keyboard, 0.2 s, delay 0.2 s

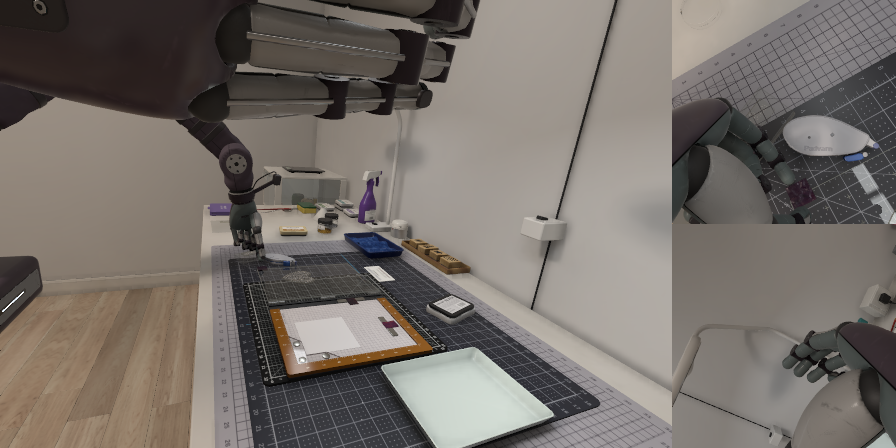R -18 -70 195, 45 -13 89, 89 10 -43, 114, tips 15 -24 137, 21 109 141, 4 109 141, -13 110 136, -28 111 118. L -170 326 797, 37 82 -43, 28 -54 -80, 11, tips 15 -23 139, 15 -61 140, 7 -35 80, -9 -32 70, -22 -32 63. Camera 366, 2 27 96, 100 -8 0

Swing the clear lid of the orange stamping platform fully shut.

L> d1 f1 s4
